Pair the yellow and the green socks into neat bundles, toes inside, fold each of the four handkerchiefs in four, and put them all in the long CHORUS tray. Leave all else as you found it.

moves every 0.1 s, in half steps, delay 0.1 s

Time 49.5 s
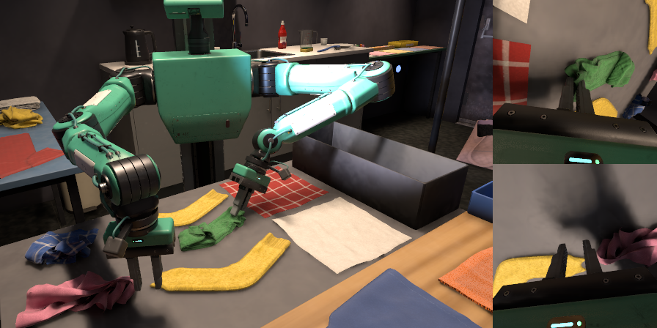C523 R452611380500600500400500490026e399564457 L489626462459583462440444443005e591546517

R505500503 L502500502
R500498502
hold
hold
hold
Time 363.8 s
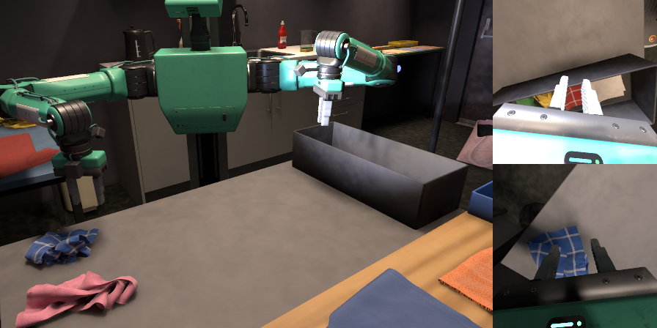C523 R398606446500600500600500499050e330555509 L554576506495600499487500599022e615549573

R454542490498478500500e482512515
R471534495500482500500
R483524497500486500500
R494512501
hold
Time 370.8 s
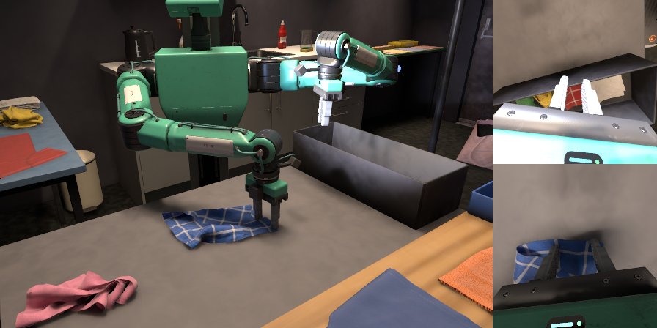C523 R510627456501600500566499425050e423572491 L554576506495600499487500599022e615548573

hold
hold
R496486501500498502500
R494472499498492502500
R490470500498482500500
R484478501500476500500
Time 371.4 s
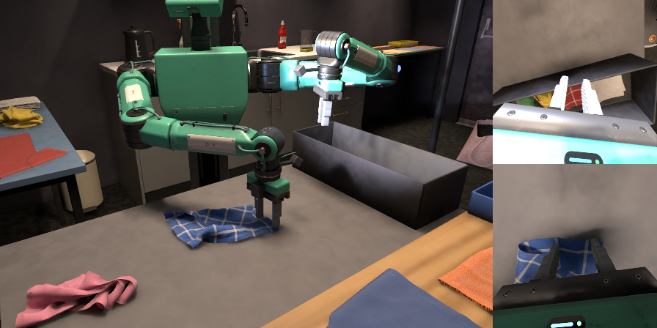C523 R511625455500600500567500426050e424571492 L554576506495600499487500599022e615548573

R480488502500472500500
R478492502500470500500
R474494503500468500500
R470494503500468500500
R468496504500468500500
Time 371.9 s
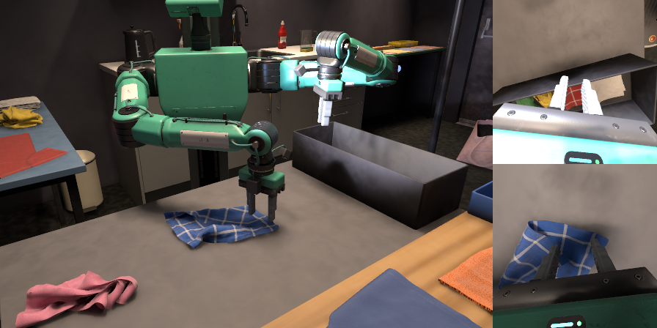C523 R506622456500600500584500445050e419570490 L554576506495600499487500599022e615548573

R464498502500468500500e468494491
R460498503500468500500
R458496503500470500500
R460496503500472500500
R464498504500476500500
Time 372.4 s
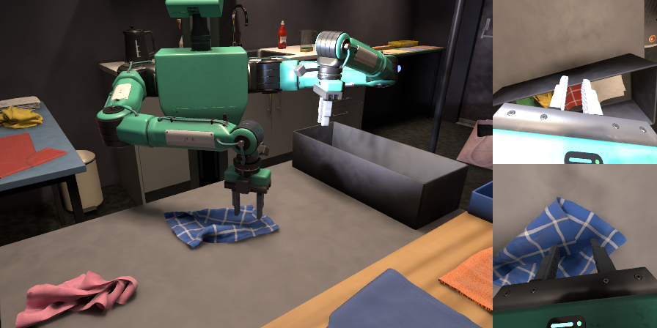C523 R497622456499600500596500471050e409569488 L554576506495600499487500599022e615548573

R472498503500482500500
R480498502500488500500
R490498502
R494498501500498500500
hold
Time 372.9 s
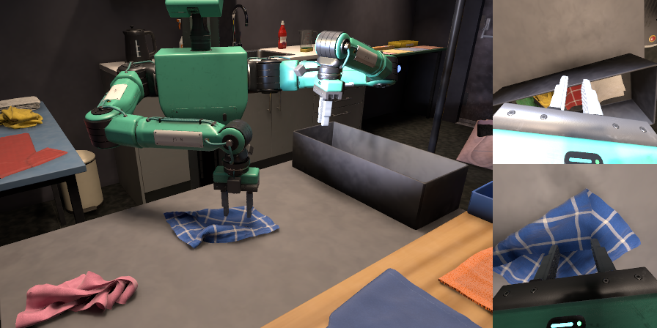C523 R491621456499600499599500485050e403569487 L554576506495600499487500599022e615548573

hold
R496508501502500498484
R494516499
R494514499
hold
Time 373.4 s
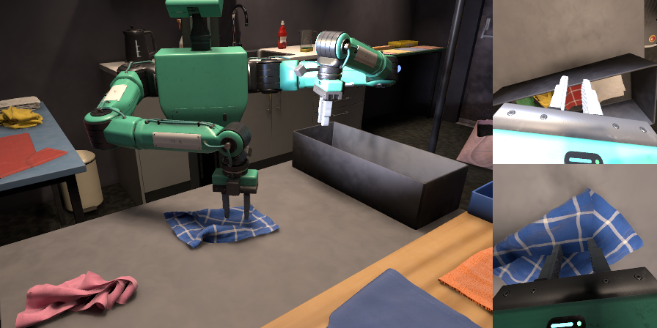C523 R490623456500600500599500486034e402570487 L554576506495600499487500599022e615548573

R498498502
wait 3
R498502502
R498510502
R498516500
R498516500
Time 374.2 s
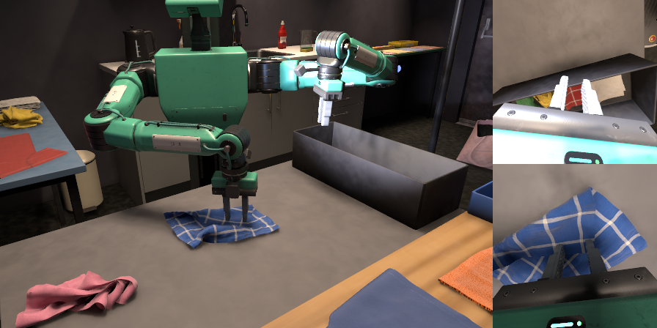C523 R490625456500600500599500486034e402572487 L554576506495600499487500599022e615548573

R498514502
R498510502
R498510502
R498508502500500500500
R498506502
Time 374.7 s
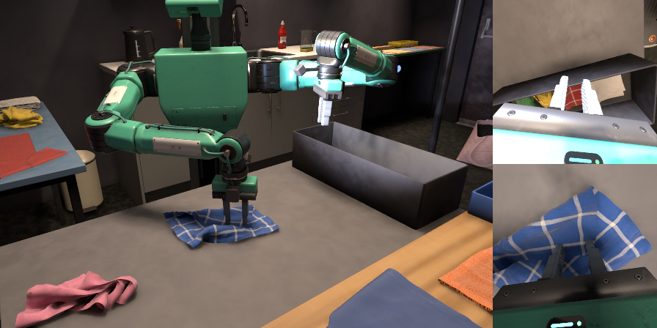C523 R490627456500600500599500486034e402572487 L554576506495600499487500599022e615548573

R498504502
hold
hold
R498504502500500500490
R498502502500500500490
R498502502500500500490
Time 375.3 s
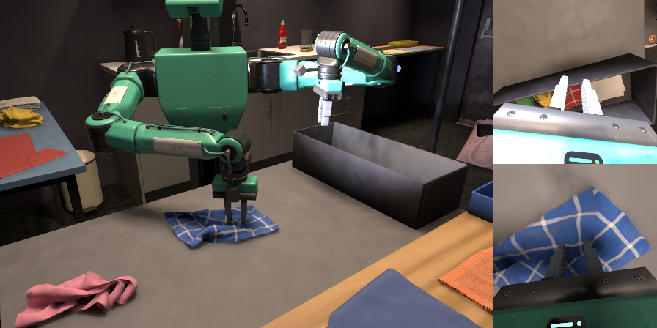C523 R490627456500600500599500486025e402572487 L554576506495600499487500599022e615549573

R498502502500500498490
R498504502500500498491
R496502503500500500493
hold
R498504502500500500495
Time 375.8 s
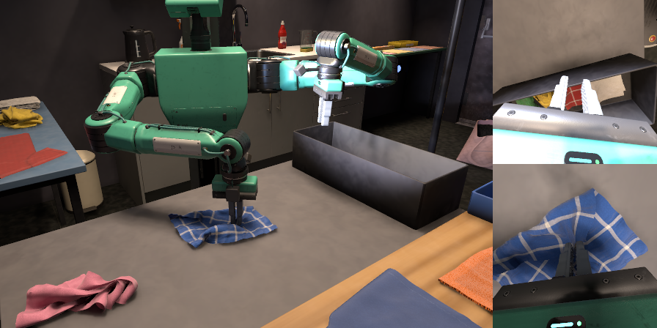C523 R490627456500600499599500486006e402572487 L554576506495600499487500599022e615548573

hold
R498502500
hold
hold
R498504502
hold
R498502502
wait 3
R498490502502506500500 L497498494500494498512
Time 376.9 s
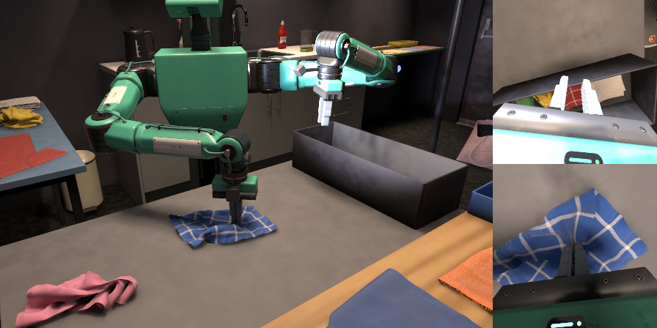C523 R490627456500600499599500486002e402572487 L554576506495600499487500599022e615549573

R497478505502516500500 L496500487500486498500
R498462511500524500500 L492502475502476498500
R497454517500530500500 L488504466501472496500
R496454523502532500500 L484508458501470494500
R494460523502534500500 L484510454501468496500
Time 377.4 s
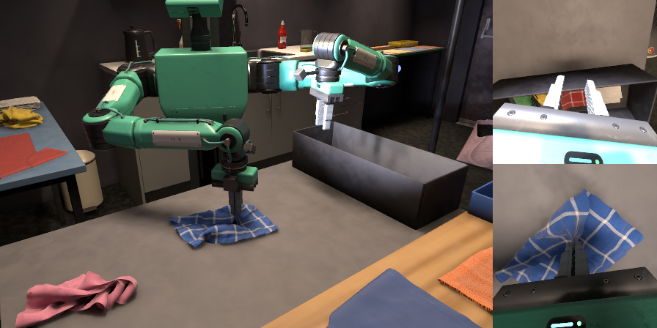C523 R490620458500600500595500468002e401570487 L552577499498600499471500596034e613548567

R495472519500534502500 L485510462502470498500
R497480515500534502500 L489508472500474498500
R497486517500532500500 L492506477500474500500
R495486517500532500500e496492499 L492506477500474500500
R495488517502534500500 L492508475500476500500
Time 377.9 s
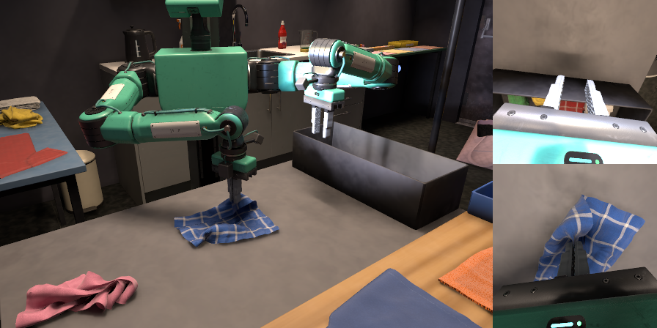C523 R489614463500600500579500439002e399568487 L549580490500600500445500584034e609548557

R495488517502534500500 L492510475500476500500e490496479
R495490519500534500500 L491512473500474500500
R496488521500532502500 L489510473498474500500
R494490521500532502500 L487512472498476500500
R494490521500532500500 L489512472500476500500
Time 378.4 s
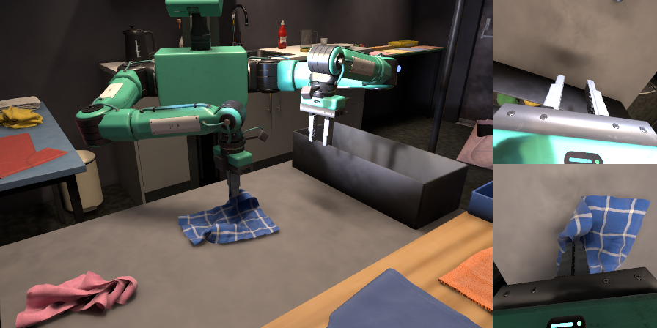C523 R488611467500600501560501420002e398567487 L547583483500600500429500571034e607547553

R494492521500534500500 L487514472500474500500
R496492521502534500500 L485514474500474500500
R495494519502534500500 L484514476500474500500
R495494519500534500500 L483514475500474500500
R493496517500532502500 L481514475500474498500
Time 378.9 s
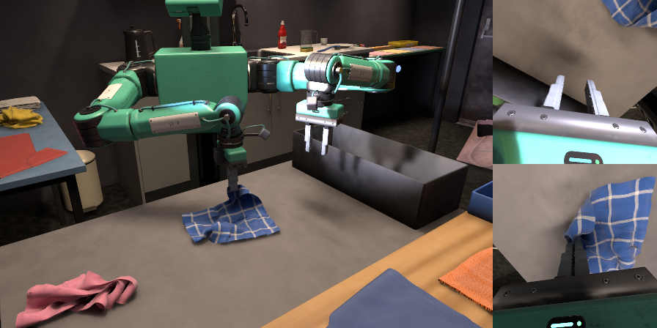C523 R487610472500600501533501406002e396568487 L544588476500600500415499553034e603548547

R493496517500532502500 L479516475500472498500
R493498519500534500500 L477518476498470500500
R495500519500534500500 L475518474498470500500e481502473
R495500519500532500500 L473518472500470500500e476500468
R493500519500532500500 L470518471500468500500e474500466
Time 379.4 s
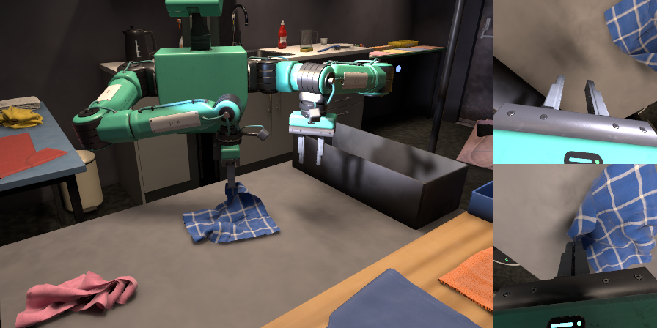C523 R486610477500600501501501400002e395570487 L538593468500600500404500526034e598549539

R493502519500534500500 L470520471500468500500
R495502519500534500500 L471520473500470500500
R495502519500534502500 L471522473500470500500
R495502517500532502500e496502501 L469522475498468500500
R495502515500532500500 L469520475498468500500
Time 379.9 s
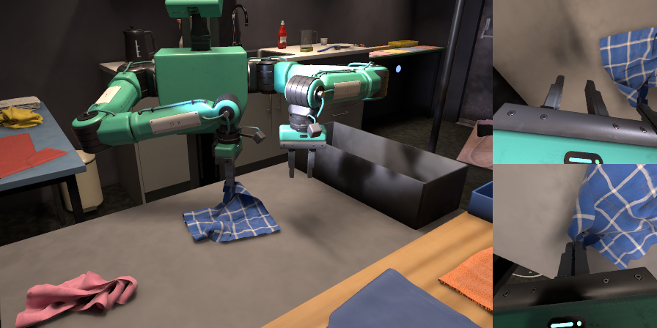C523 R485611482500600500471500404002e394572487 L531599461500600500400500498034e591551531

R495500515500534500500 L470520477500470500500
R495502515502534500500 L470522477500470500500
R495502515502532500500 L466524478500468500500
R493506517500530500500 L457530475500468500500
R493508519500530500500 L451538474500468500500
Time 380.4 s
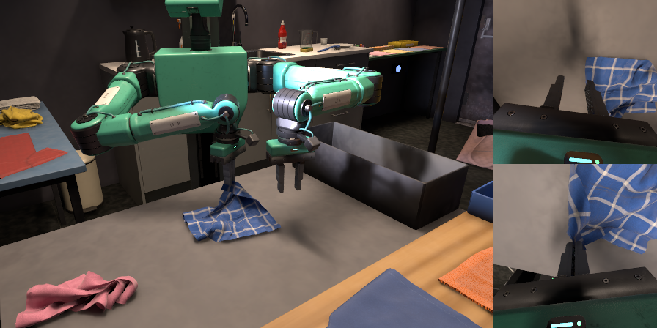C523 R484612485500600501444501417002e393574487 L522606454500600501405500470034e584553524

R493510517500528500500 L447540475500468500500
R495508515500528500500 L449538477498466500500
R497508515500526502500 L454534482498470500500
R496508511500522502500 L461530487500474500500e465512476
R497506509500518500500 L470522491500480500500
